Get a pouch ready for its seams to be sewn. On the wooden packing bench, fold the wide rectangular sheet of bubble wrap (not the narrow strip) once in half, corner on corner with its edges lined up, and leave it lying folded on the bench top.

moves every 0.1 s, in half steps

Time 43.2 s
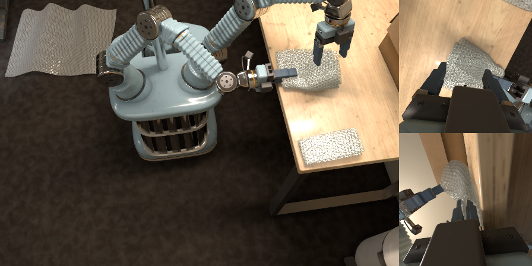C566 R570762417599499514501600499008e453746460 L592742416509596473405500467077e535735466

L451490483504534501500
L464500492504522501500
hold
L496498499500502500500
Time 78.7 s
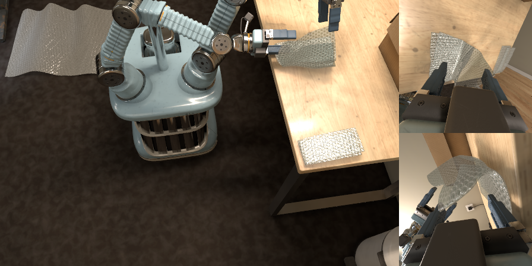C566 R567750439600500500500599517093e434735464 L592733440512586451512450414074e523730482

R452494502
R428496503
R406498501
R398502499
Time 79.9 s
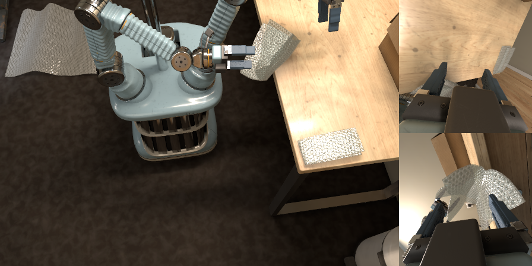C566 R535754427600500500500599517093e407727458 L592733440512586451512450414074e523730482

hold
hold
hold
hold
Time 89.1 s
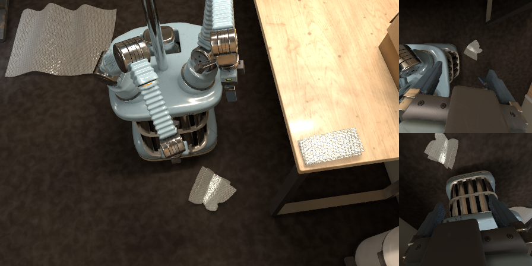C566 R465835374496597523401500487093e436743426 L518766407514599499496500400093e508728485

R498524501e504532499 L499524502e503530497
R501534502e502544499 L498536501e503542497
R501542502e501546498 L498544501e501544498
R499554502e503550495 L499554502e498546501
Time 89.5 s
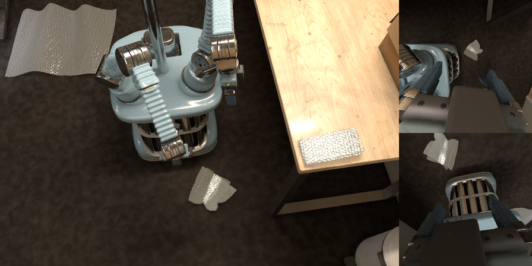C566 R466841374496597523401500487093e437750426 L518772407514599499496500400093e508735485

R498552501e503550495 L499552502e498546501
R498550501e503550497 L499548502e500546500
R498544501e501548498 L498544501e501546498
R498544501e501548498 L498544501e501546498
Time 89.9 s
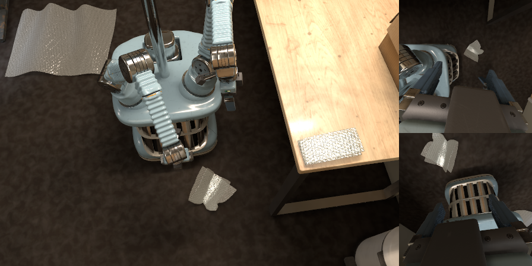C566 R465853374496597523401500487093e437760425 L518784407514599499496500400093e508744486

R498542501e499548498 L498542501e501546498
R500542500e501548498 L499540502e501546498
R501544502e501548498 L499542502e502546499
R499542502e502548499 L499542502e501546498
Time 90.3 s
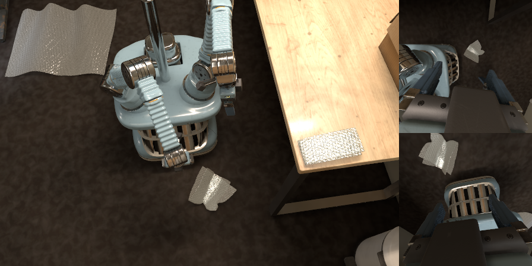C566 R466862374496597523401500487093e437769425 L518793407514599499496500400093e508753486

R498542501e500546500 L498542501e501546498
R498542501e501546498 L498544501e501546498
R500542500e499546498 L498542501e501544498
R499542502e499546498 L499540502e501546498
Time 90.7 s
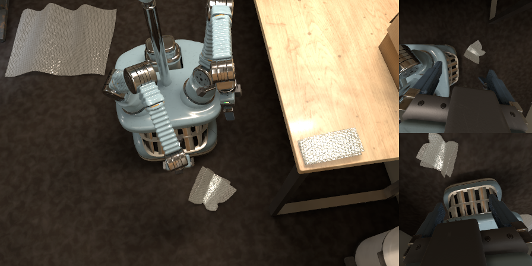C566 R465870374496597523401500487093e437778425 L518801407514599499496500400093e508762486

R498544501e501548498 L499542502e499546498
R498542501e502548499 L499542502e501546498
R500540500e502546499 L498542501e501546498
R501542502e499546498 L498542501e501546498
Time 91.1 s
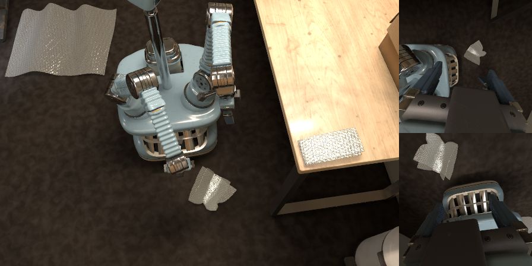C566 R465880374496597523401500487093e437787426 L518811407514599499496500400093e508771486

R501544502e499548498 L498544501e501546498
R498542501e499548498 L499540502e501546498
R498534501e498546501 L499534502e503546497
R498524501e499538502 L499524502e503540495
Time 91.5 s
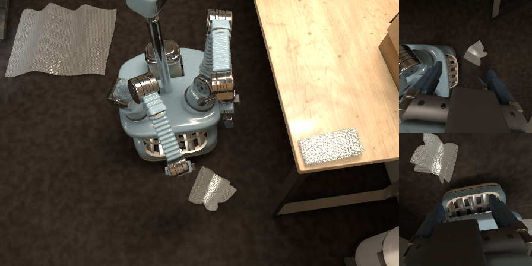C566 R465888375496597523401499487093e437796426 L518819407514599499496500400093e508780485

R500512500e500524500 L498514501e503524495
Re501508498
hold
R499500502
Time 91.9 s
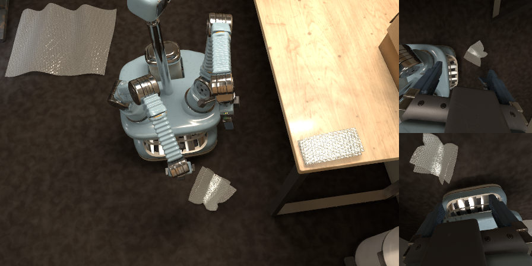C566 R466890374496597523401500487093e437799426 L518821407514599499496500400093e508783485

hold
hold
R502518501497506497500
R505542503494516495500
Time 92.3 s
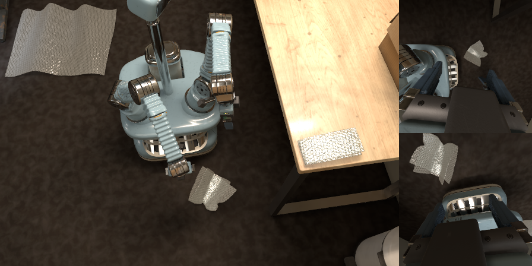C566 R466891375497597523401500488093e437799426 L518821407514599499496500400093e508783485

R509568503489526493500
R512584505486532489500
R512594505484534488500
R512596505482536489500e525520494
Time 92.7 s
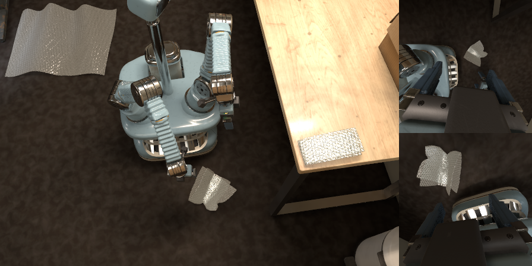C566 R468907375507599515400506507093e439801425 L518821407514599499496500400093e508783485

R512594505483536491500
R512592505483536491500
R511592503484536488500
R509590503484534488500
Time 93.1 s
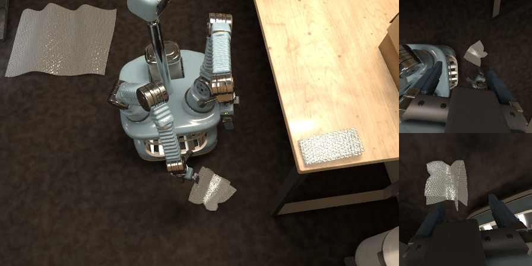C566 R471927376515599501406514530093e444806422 L518821407514599499496500400093e508783485

R507574504487528491500
R505550503490520495500
R504524501
R502508501498504499500
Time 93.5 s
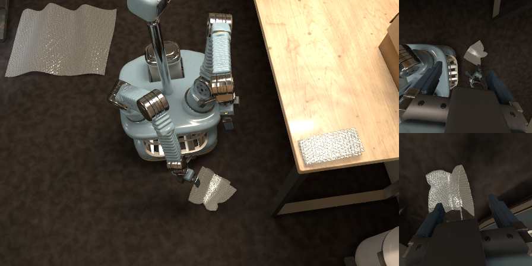C566 R472938376518598492412520543093e444810415 L518821407514599499496500400093e508783485

hold
R500496500
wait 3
R502498499
R502498499499500498500
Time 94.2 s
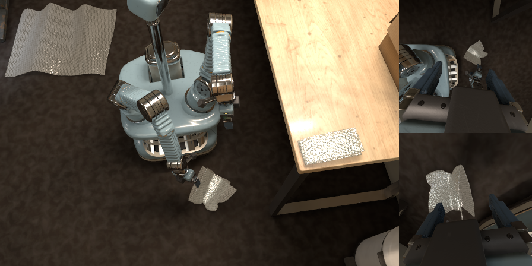C566 R472939376518598491412520543093e444810415 L518821407514599499496500400093e508783485

hold
hold
hold
R505512503498498494500
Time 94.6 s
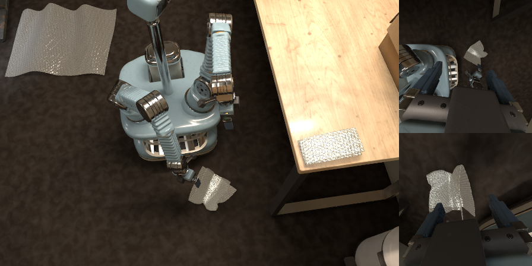C566 R472939376519598491412521543093e443810414 L518821407514599499496500400093e508783485

R512530505495498489500
R517548507493498483500
R519554509492496479496
R523560508489496478500
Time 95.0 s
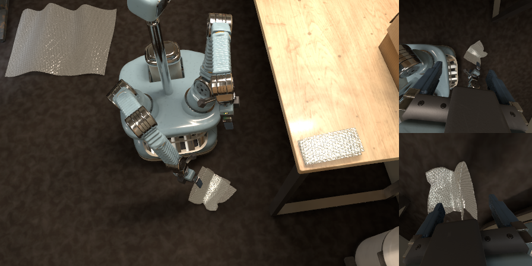C566 R475948378528595488414530540090e429818397 L518821407514599499496500400093e508783485

R528560502489496478497
R533562498493498483500
R533564492497500489495
R533566490498500494500
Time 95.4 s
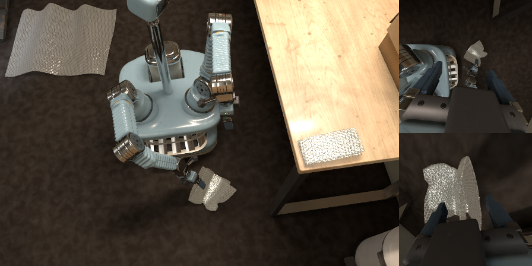C566 R480958378537591484417541537082e418838381 L518821407514599499496500400093e508783485

R528566489
R522552491
R515534493
R508516498
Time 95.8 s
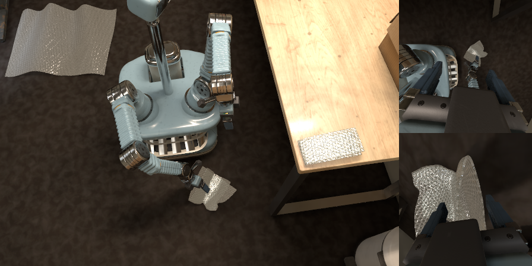C566 R485971375539591483417542537082e421849379 L518821407514599499496500400093e508783485

hold
hold
R500496500500500500460
R500496500500500500460
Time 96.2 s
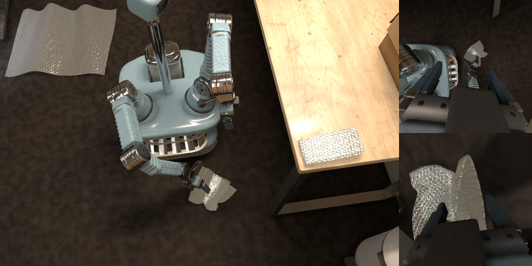C566 R485972376539591483417542537076e422850378 L518821407514599499496500400093e508783485

R500496500500500500460
R500496500500500500460
R500498500500500500460
R500498500499500498490
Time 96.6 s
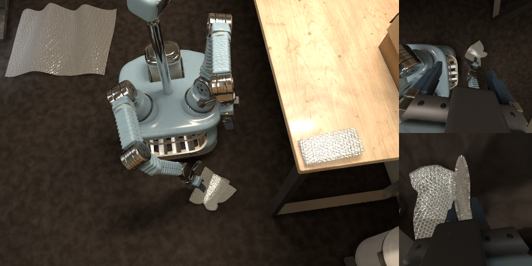C566 R486972376539591484417542537019e422850378 L518821407514599499496500400093e508783485

R500498500499500498491
R500496500500500500493
R500496500500500500490
R500496500498500501495
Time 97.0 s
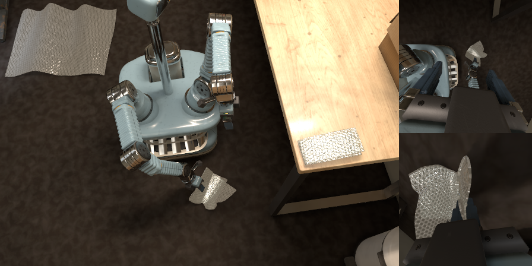C566 R486972375539591483417542537011e422850378 L518821407514599499496500400093e508783485

R500498500498500501494
R500498500500500500500
hold
hold
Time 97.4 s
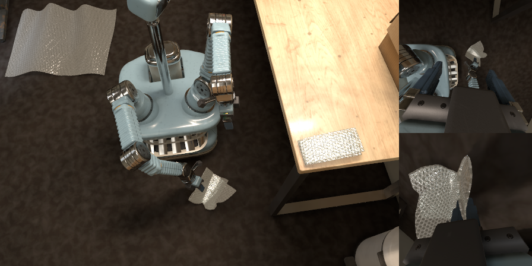C566 R485972375539591483417542537009e421851378 L518821407514599499496500400093e508783485

hold
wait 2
R498470499499498496500
R494442495498498492500
R491406490498498488500
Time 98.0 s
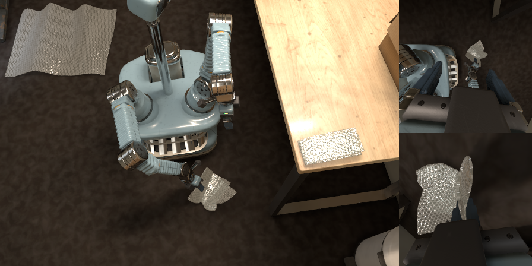C566 R485967375541590483418545536009e418847378 L518821407514599499496500400093e508783485

R486390489499496484500
R483376486498494478500
R479374485496494474500
R474376483495492470500
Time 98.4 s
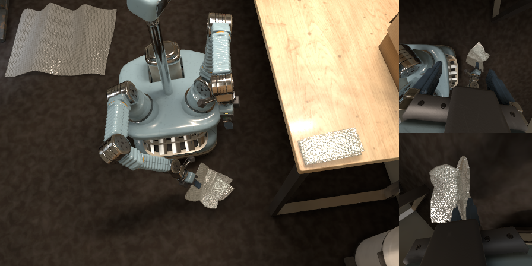C566 R482945373553583483424555533009e402833381 L518821407514599499496500400093e508783485

R470376484496492466500
R465376481495490462500
R463380482495490462500
R461384482494490460500
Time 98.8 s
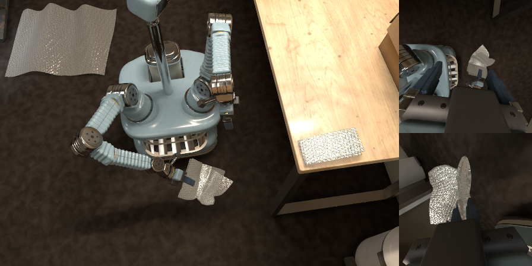C566 R476922369571568484436572527009e374829386 L518821407514599499496500400093e508783485

R461384482494490460500
R461386482494490458500
R462388484494490460500
R460388485494490458500
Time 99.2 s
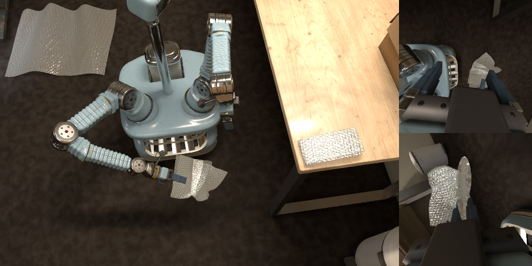C566 R469903367586550487453586521009e349836396 L517821407514599499496500400093e508783485

R461388489494490460500
R462384491494490458500
R463382494494490458500
R463384496494490458500e452564533
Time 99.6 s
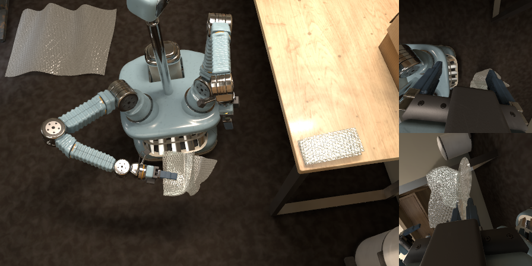C566 R461878365597523492478597515009e334847405 L517821407514599499496500400093e508783485

R462382499494490458500e462562528
R466380504494490458500e471562521
R467378508496490459500e475568516
R467378510496490459500e487564506
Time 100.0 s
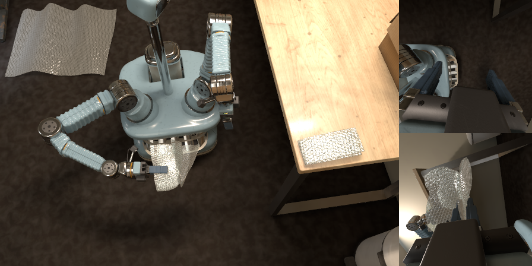C566 R454856366600497499503599510009e328857410 L517821407514599499496500400093e508783485

R466378512494490460500e490564503
R467378516494490458500e503562495
R468378518494492458500e505556490
R468378518496490457500e513556481
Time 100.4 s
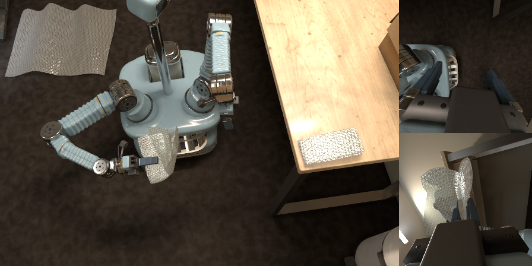C566 R449836368597475505525597508009e327867409 L517821407514599499496500400093e508783485

R468380518494490460500e520552475
R473402514497492468500
R480428510497494476500
R489460505500498485500
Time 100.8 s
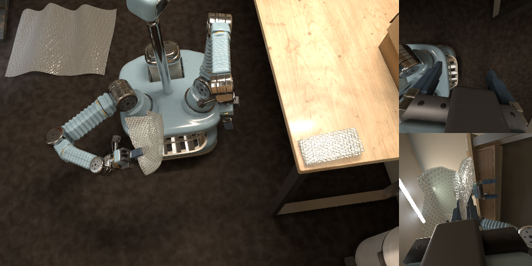C566 R443814372587453512547588507009e331874406 L517821407514599499496500400093e508783485

R494482502
hold
R500498500499500498500
hold
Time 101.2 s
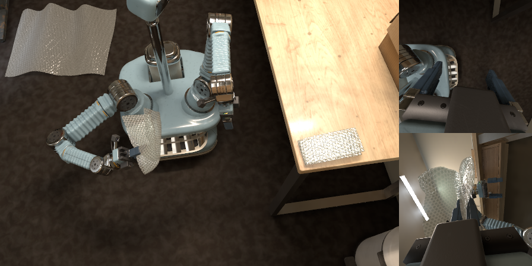C566 R442813372586450511550586507009e331876405 L517821407514599499496500400093e508783485

hold
R501496502
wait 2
R501496504
hold
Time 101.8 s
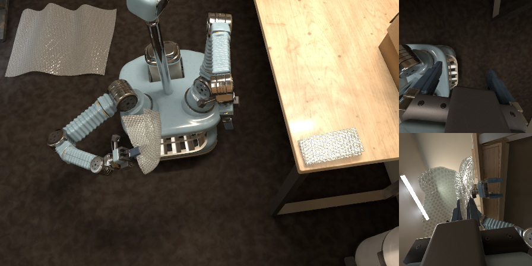C566 R442813372585449512550586507009e331876405 L517821407514599499496500400093e508783485

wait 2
R501496502
R501490502 L501492502
R501480502e502482499 L501482502e501486498
R500470500e500470500 L502470501e501472498
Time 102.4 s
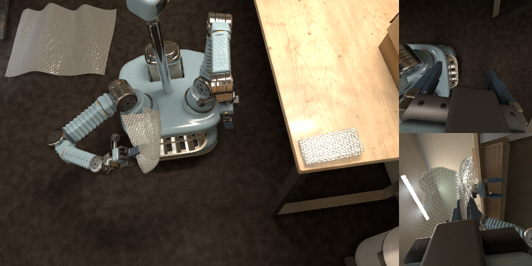C566 R442810372585449512550586507009e331875405 L517819407514599499496500400093e508782485

R501460502e500462500 L502460501e501458498
R501452502e501456498 L501450502e501454498
R501442502e501448498 L501442502e503452495
R500442500e501448498 L501442502e503454495
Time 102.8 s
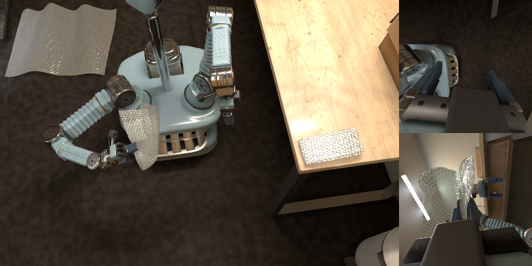C566 R442801372586449512550586507009e331866405 L518809407514599499496500400093e509774485

R501446502e501452498 L501448502e501454498
R501452502e501456498 L501454502e501454498
R501452502e501456498 L501454502e501454498
R501452502e501454498 L501452502e501454498
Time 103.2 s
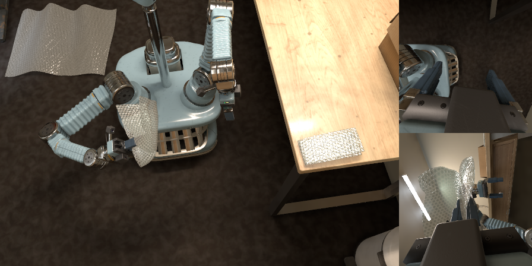C566 R442791372586449512550586507009e331856405 L518800407514599499496500400093e509765485

R501450502e501454498 L501450502e501454498
R501452502e501454498 L501452502e501454498
R500454500e502458499 L501456502e499456498
R501454502e501458498 L501454502e501456498
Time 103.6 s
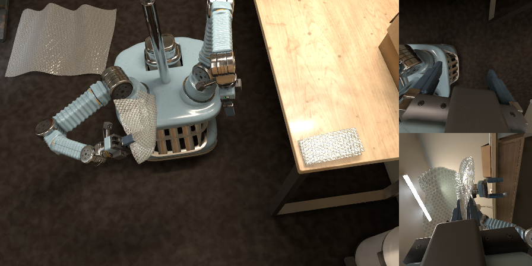C566 R442782372586449512550586507009e331847405 L518791407514599499496500400093e509756485

R501454502e501458498 L501454502e501456498
R501452502e501456498 L501454502e501456498
R501454502e502458499 L501456502e499456498
R501454502e502458499 L501454502e499454498
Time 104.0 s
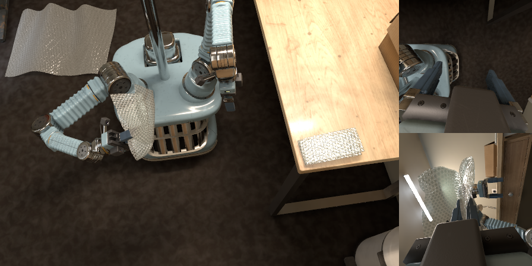C566 R442774372586449512550586507009e331838404 L517782407514599499496500400093e509747485

R501454502e502456499 L501454502e501454498
R501452502e501454498 L501452502e501454498
R501452502e502454499 L501452502e501454498
R501450502e501454498 L501452502e501454498
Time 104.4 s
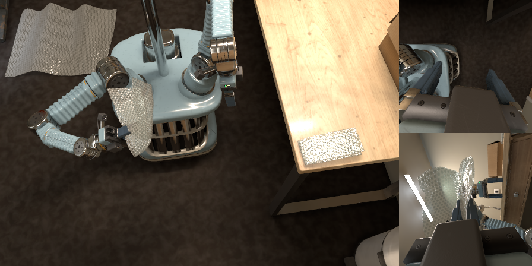C566 R442765372586449512550586507009e331830405 L517773407514599499496500400093e509738485

R501454502e501458498 L501454502e501454498
R501458502e502460499 L501460502e500454500
R501466502e500466500 L501466502e498454501
R501476502 L501476502e498468501
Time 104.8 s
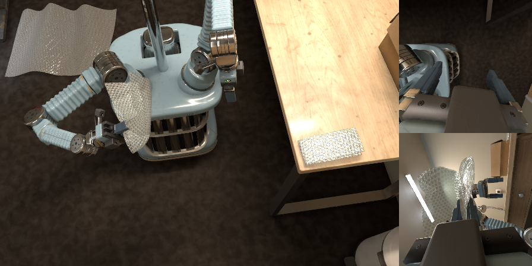C566 R442758372585449512550586507009e331822405 L517766407514599499496500400093e508729485

hold
hold
hold
hold
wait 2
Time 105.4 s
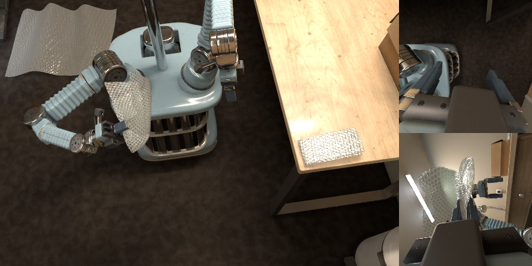C566 R442757372586449512550586507009e331820405 L517766407514599499496500400093e508728485

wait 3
L500496500499502502500
L494494495494508508500
L484490490486516515500
L475486485478524523500
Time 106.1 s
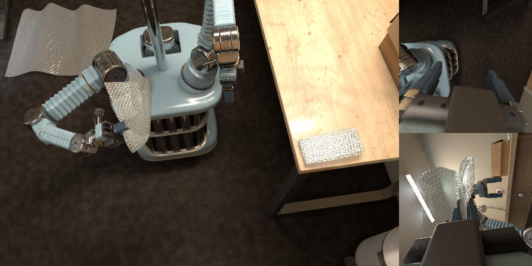C566 R442757372585449512550586507009e331820405 L515765406507599492489493401093e508728486

L469482480471530529500
L466480477469534534500
L464478477467536535500
L462476478467536535500
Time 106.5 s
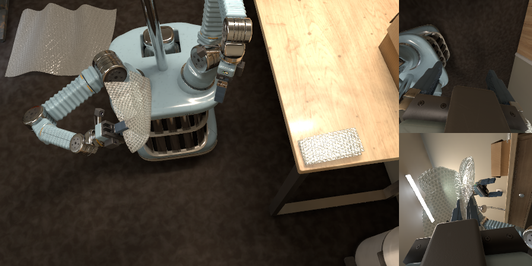C566 R442757372586449512550586507009e331820405 L508761401481594473471468410093e509729492

L463476480467534535500
L463474480467534535500
L465474481469536534500
L463472482467536535500
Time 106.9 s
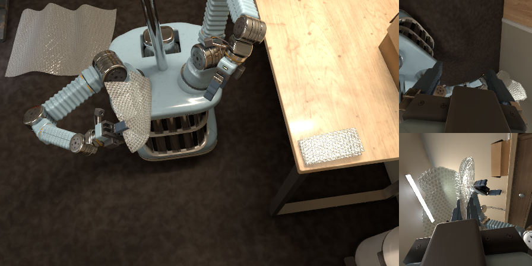C566 R442757372586449512550586507009e331820405 L502757397456581462463445425093e513730495

L464474484469536534500
L464472484467534535500
L464472484467536535500
L466470485467534535500
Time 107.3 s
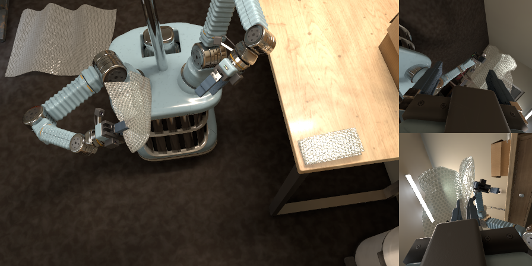C566 R442757372586450512550586507009e331820405 L494752393427556461464420453093e518731493

L467472487469536534500
L467472489469536534500
L468470491469536534500
L468470491467534535500
